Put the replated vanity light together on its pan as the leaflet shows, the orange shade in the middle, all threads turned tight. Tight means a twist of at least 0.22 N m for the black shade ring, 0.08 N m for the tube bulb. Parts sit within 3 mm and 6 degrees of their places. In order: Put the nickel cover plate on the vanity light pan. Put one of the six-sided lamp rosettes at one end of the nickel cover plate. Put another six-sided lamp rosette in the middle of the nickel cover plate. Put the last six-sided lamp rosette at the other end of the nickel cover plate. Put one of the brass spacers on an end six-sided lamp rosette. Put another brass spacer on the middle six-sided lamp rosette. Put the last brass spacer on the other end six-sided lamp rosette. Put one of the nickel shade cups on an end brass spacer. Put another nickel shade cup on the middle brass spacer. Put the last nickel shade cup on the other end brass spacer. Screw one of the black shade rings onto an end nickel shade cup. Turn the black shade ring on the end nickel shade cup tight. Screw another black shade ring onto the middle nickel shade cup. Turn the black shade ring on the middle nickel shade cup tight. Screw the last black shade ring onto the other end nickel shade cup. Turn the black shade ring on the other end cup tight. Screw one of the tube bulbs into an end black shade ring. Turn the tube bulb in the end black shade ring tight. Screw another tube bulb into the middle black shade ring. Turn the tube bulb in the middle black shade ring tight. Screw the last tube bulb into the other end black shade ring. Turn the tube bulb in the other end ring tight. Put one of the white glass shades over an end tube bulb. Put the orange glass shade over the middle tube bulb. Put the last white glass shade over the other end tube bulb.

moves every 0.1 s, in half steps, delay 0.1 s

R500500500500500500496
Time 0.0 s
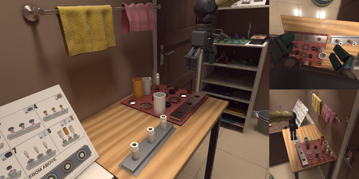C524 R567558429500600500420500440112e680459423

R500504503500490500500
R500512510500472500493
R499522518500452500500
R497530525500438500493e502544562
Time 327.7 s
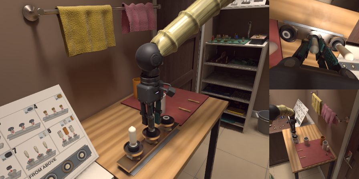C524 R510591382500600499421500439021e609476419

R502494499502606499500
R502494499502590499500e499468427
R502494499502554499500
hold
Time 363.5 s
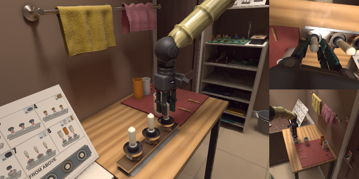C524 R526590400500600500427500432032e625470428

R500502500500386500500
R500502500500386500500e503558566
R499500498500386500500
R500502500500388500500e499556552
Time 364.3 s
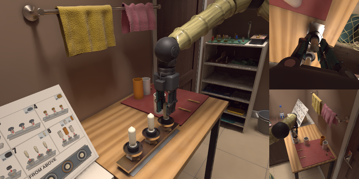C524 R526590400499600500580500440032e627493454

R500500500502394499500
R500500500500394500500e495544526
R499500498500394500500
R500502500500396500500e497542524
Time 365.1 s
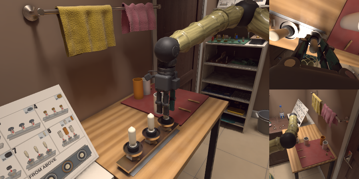C524 R526589400499600500555501583032e626512466

R500500500500422500480
R500500500500454500500
hold
hold
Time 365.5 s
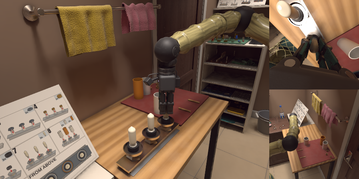C524 R526589400499600499502501600022e625517468

hold
R500500500502500499500
hold
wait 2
R500500500500528500500e499498498
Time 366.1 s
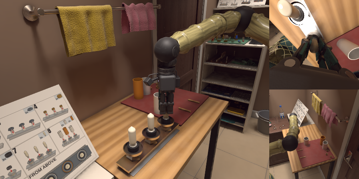C524 R526589400499600500501500600022e625517468

R500500500500560500500
R500500500500582500500e503474489
R501500498500598500500e502470485
R501500498500604500500
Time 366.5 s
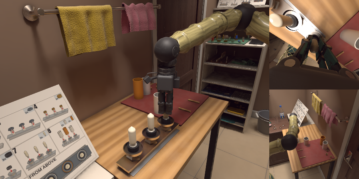C524 R526589400499600499539501592022e625514467

R501500498500606500500e502464480
R499500498500606500500
R499500498500606500500e501460477
R499500498500606500500
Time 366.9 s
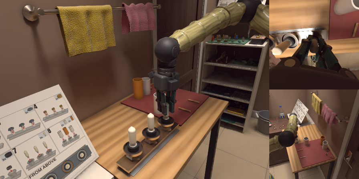C524 R526590400499600500594501535022e626505463

R499500496500606500500e502458472
R499500496500604500500
R499500496500604500500e500456466
R499500496500606500500
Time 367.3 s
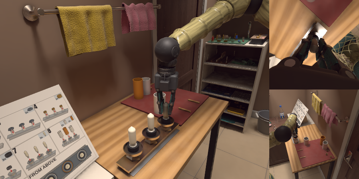C524 R526590400499600500590500456022e627496456

R497500497500608500500e498452459
R497498497500610500500
R497498497500610500500e497448449
R498498499500610500500
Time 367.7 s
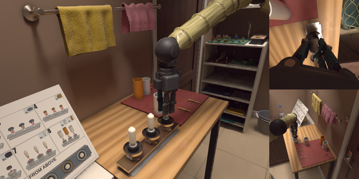C524 R526590400500600500528500404022e627485447

R499498498500612500500e496448439
R499498498502614499500
R499498498500616500500e494446423
R499498498500614500500
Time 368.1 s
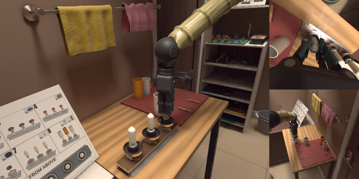C524 R526590400500600499445499416022e626474434

R499498498502598499500e490458426
R499496498502578499500
R500496500502564499500
R500496500502556499500
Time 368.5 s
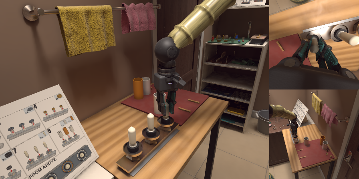C524 R526590400499600499403499476022e624465419

R502496499502552499500e494482458
R502496499502550499500
R502496499500534500500
hold
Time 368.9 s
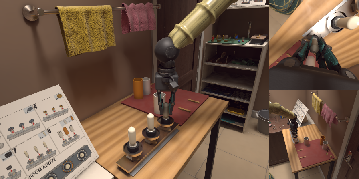C524 R526590400499600500402499518022e623461409

R500496500
hold
R500496500500500500500
R500496500500516500500
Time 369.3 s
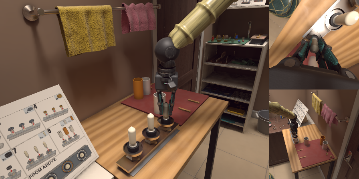C524 R526590400499600500403499523022e622460408

R500496500500536500500
R500496500502544499500
R500496500502544499500e494490458
R500496500502530499500
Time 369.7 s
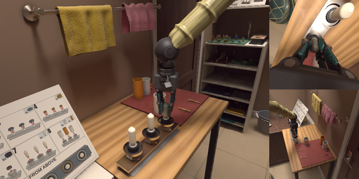C524 R526590400499600499410500544022e621459402

R500496500500512500500
hold
hold
R502496499500520500500
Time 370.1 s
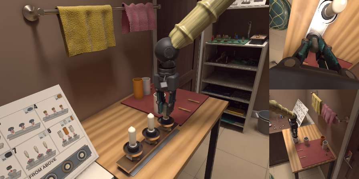C524 R526590400499600500417500556022e621458399

R502496499500540500500
R501496498501546498500
R502496499501544498500e492494461
R502496499500526500500
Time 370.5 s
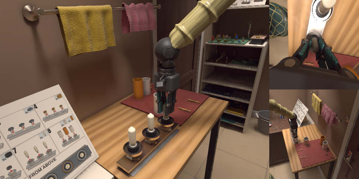C524 R526590400499600500433500574022e619457392

R500494500500508500500
hold
hold
hold
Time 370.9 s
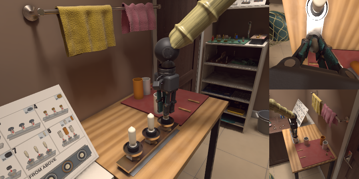C524 R526590400499600500442500581022e619457390

R502496499500462500511
R502496499500422500500e516510568
R500496500500400500500
R500502500500388500500e515528600
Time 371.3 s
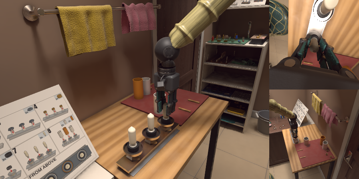C524 R526590400499600500421500561033e621457397

R500502500500384500500
R500502500500384500500e513540600
R500502500500386500500
R500502500500384500500e510550589
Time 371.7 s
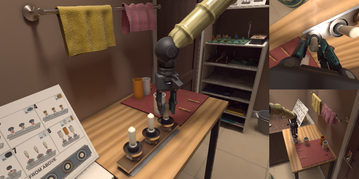C524 R526590400499600500402499478033e624464418

R499500498500384500500e509556587
R500500500500384500500
R500500500500384500500e505556572
R499500498500384500500
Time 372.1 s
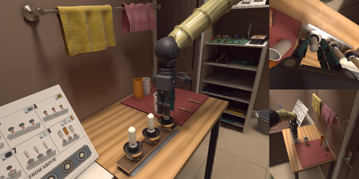C524 R526590400499600500455499411033e626475436

R500502500500386500500e501556558
R500502500500388500500e500556554
R500502500500390500500e497552547
R499500498500390500500e498550542
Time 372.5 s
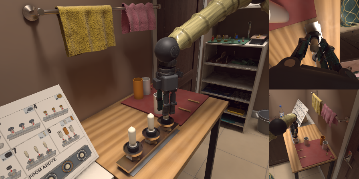C524 R526590400500600500540500409033e627488450

R499500498500398500500
R500500500500408500479e498542530
R499500498500440500500
R499502498500478500500
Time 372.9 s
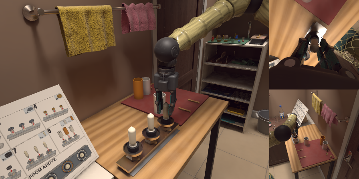C524 R526590400500600500593500464028e627498458

hold
R498500501500504500500
R498500501500538500500
R500500500500582500500e501466475
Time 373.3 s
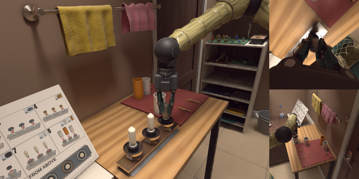C524 R526590400500600499596500473021e626499458

R500500500500604500500
R500500500500608500500e499454461
R500500500502594499500
R500500500500572500500e497468470
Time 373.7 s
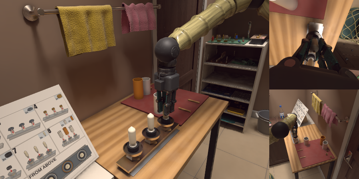C524 R526590400499600499556500417022e627490452

R500500500500480500500
hold
hold
hold
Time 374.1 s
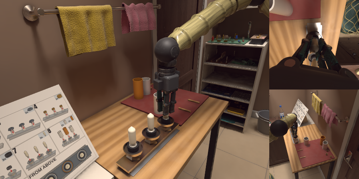C524 R526590400500600500549500413021e627489450

hold
R500500500500506500500
R500500500500512500500
Re501502502
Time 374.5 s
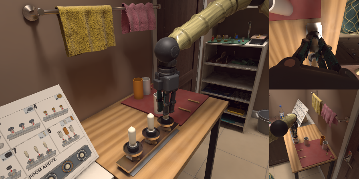C524 R526590400499600500548500412021e627488450

hold
hold
R500500500500502500514
hold
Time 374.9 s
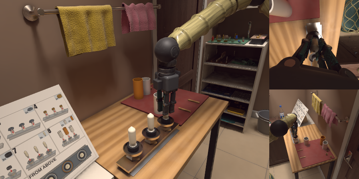C524 R526590400499600500545500411021e627489450

hold
hold
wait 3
R499500498
R499502498
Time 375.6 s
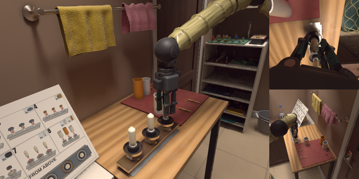C524 R526590400499600500544500410035e627489450

hold
hold
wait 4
R500476500
R500450500
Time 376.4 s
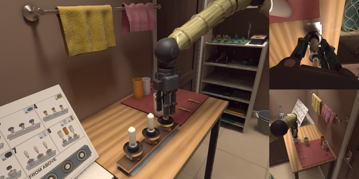C524 R526590400499600500544500410035e627489450

R502424499e525478494
R500412506500500500509e529480498
R498422536500504500500e533484505
R499444565500510500518e533496513
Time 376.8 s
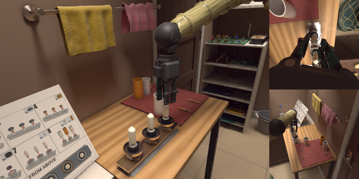C524 R526575401499600500544500410037e632484449

R497472589500514500500e530508522
R498498597499514498509e523516527
R498514597499514498500e519520528
R498522592502514499510e514524527
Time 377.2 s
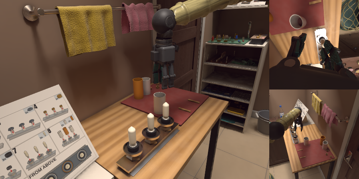C524 R526568418499600499536499407063e639485454

R499532582502512499500
R497544568500510500500
R497554547502508499500
R498556528502504501500
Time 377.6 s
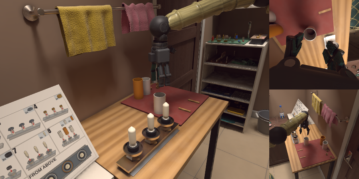C524 R525575437500600499527499404073e641491460

R499550511502502501500e493520512
R501538502
R500520500
R499506498500500500500
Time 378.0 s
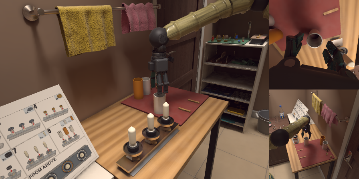C524 R525586441499600500525500403073e639495462

hold
hold
hold
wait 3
R501514498
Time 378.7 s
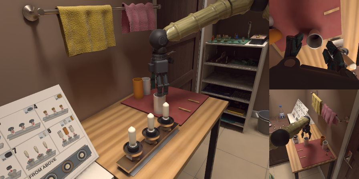C524 R525587441499600500525500403073e639495462

R501532498
R499542498
R500540500
R502534499e492514507
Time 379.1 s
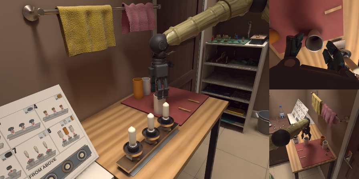C524 R525593440500600500525500403073e637497462

R501526498e493514506
R499516498
hold
hold
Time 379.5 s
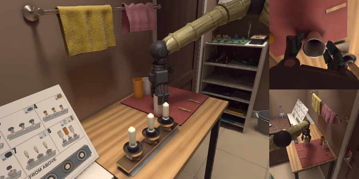C524 R525599440500600500525500403073e636499463

R500498500500502500472
hold
hold
hold
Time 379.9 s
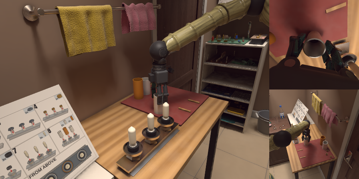C524 R525598440500600499524500403056e636499463

hold
hold
R499474498
R498448494
R492426481e506474486
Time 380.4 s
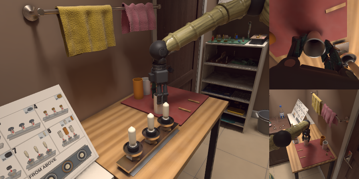C524 R525597440500600499524500403056e636498463

R485418465e498470478
R478420448e486466469
R472430435e476468461
R467440424e468470457
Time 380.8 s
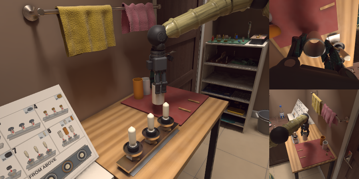C524 R522580433500600500524500403056e636492458

R465450417e462474455
R464458415e459476454
R463464411e456478451
R463468411e456480451
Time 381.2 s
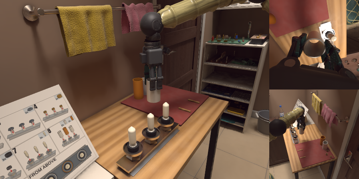C524 R515569416500600500524500403056e628485448

R463468411e455482449
R463468411e457484446
R462466409e456486444
R463468411e456488444
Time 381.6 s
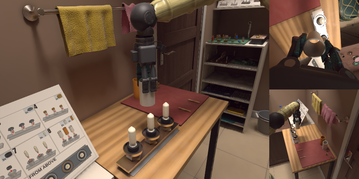C524 R506562396500600500524500403056e618481436

R463470411e456490442
R463474413e457494440
R464480415e457498442
R469498426e460502451
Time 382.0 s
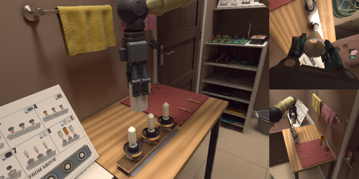C524 R498555376500600500524500403056e608479423

R476516440e466506464
R485528465e478510482
R494530487e488510495
R499520498e497506503
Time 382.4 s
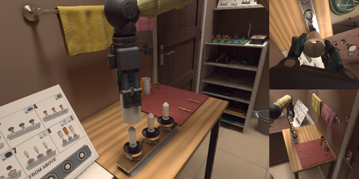C524 R493558363500600500524500403056e600480414

Re499502502
hold
hold
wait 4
R499520498
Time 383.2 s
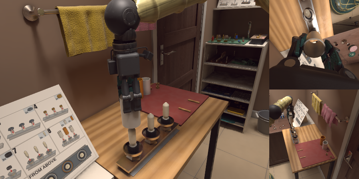C524 R493560363500600500524500403056e599481415

R498544499
R498558499
R500560500e486520508
R500558500e486522508
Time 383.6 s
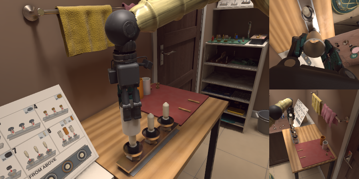C524 R492569363500600499524499403056e597483415

R500558500e485520507
R500548500e487516504
R500534500e490510503
R502524499e494508502
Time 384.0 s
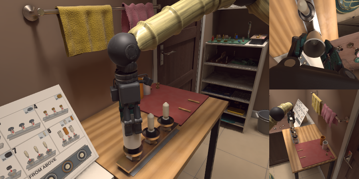C524 R492581363500600499524500403056e594488416

R501516498e496506501
R499512498e496506501
R500510500
R502506499
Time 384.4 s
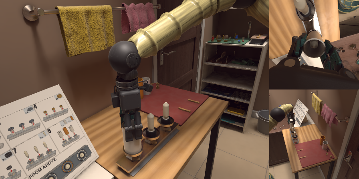C524 R492586363500600499524499403056e593489417

hold
hold
hold
R500500500500500500514
